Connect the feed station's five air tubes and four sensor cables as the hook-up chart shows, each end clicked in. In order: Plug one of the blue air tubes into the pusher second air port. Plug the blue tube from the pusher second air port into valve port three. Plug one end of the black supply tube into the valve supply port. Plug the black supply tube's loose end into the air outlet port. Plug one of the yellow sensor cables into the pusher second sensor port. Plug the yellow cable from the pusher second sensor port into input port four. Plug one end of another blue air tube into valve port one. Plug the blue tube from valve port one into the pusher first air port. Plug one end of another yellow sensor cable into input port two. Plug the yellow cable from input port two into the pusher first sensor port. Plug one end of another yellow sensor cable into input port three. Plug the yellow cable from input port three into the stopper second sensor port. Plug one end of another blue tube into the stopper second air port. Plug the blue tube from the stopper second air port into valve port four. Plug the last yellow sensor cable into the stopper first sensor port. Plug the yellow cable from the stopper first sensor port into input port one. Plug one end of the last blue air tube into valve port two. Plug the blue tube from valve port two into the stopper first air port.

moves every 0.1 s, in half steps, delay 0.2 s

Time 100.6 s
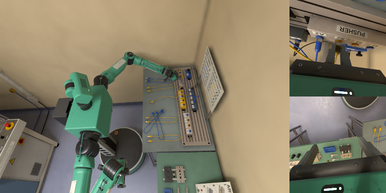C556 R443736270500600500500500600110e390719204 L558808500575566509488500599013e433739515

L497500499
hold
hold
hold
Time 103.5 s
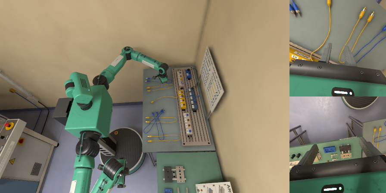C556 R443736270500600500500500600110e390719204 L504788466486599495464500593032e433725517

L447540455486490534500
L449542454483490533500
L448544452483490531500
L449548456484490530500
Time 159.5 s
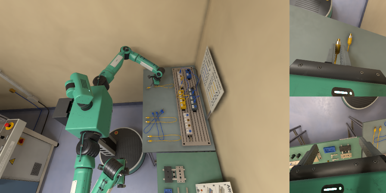C556 R443736270500600500500500600110e391719204 L481804477458591495487500599013e426725520

L560468494504502462500
L564478493504502462500
L569484493504502462500
L570486493504502462500
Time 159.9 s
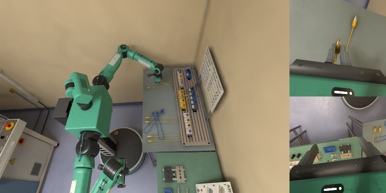C556 R443736270500600500500500600110e390719204 L495795476488599498488500599013e422722522

L570488493504502462500
L569490493504502462500
L569490493504502462500
L571488494503504460500
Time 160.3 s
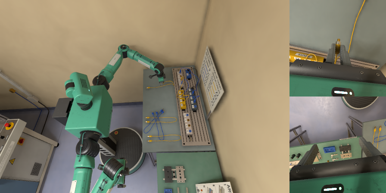C556 R443736270500600500500500600110e390719204 L509793475512599501490500599013e423722521

L570488493503504460500
L570490491502502462500e515504494
L572490485502502462500e520502492
L575494478501502461500
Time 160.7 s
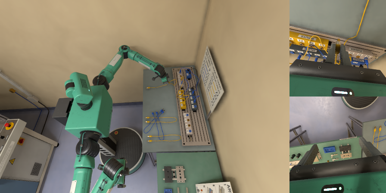C556 R443736270500600500500500600110e390719204 L526791473542591503492501600013e426724520

L576502458502502462500
L575512436501502467500
L570520423502502473500
L561528423502502478500
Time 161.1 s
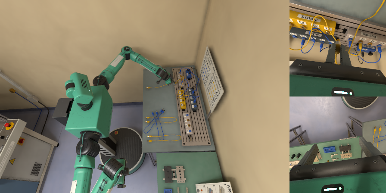C556 R443736270500600500500500600110e391719204 L542790467565576503494501600013e434728516

L545536436501500482500
L531542455501500487500
L517538473e528526473
L507528486e518514482
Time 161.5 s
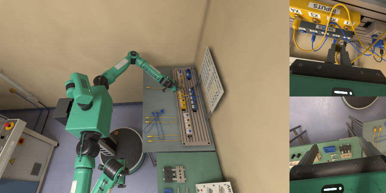C556 R444736270500600500500500600110e391719204 L554796453574567503495501600013e444734509

L502514495499500498500e511508489
hold
hold
hold
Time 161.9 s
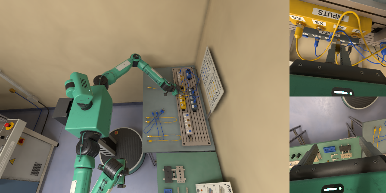C556 R443736270500600500500500600110e390719204 L557802449577564503495501600013e447738505

hold
hold
L497498503
hold
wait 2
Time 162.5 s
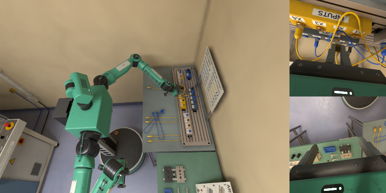C556 R443736270500600500500500600110e390719204 L557802449577564503495501600013e447738505

L496500500
L494502496501500497500
L491502495
L489502494501500497500
L489502494
